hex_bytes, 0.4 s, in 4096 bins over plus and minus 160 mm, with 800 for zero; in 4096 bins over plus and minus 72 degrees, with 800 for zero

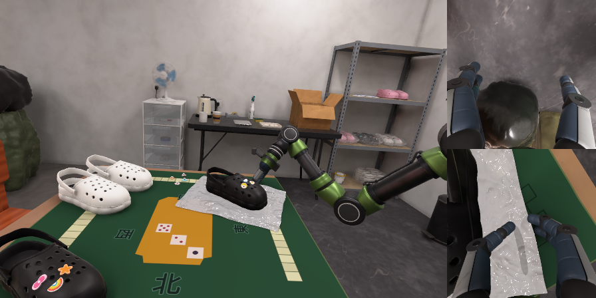R 160 418 922, -38 90 19, 45 0 89, 26, tips 0 -19 146, 12 18 146, -12 29 146. L 207 820 170, -20 98 -1, 98 20 3, 126, tips 0 75 145, 12 -74 147, -12 -74 147. Camera 1192, 2 29 96, 100 -8 0

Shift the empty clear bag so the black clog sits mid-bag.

8298137A68337B78299AE8007CF80680084C80B8008008008057FF800800800801000800800800800800800800800800
